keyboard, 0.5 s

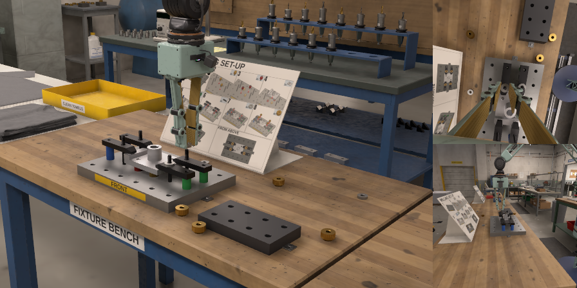R -71 454 1405, 0 100 0, -67 0 -74, 24. Camera 1436, 0 32 95, 100 -1 0

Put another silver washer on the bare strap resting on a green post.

> d1 f18 x24
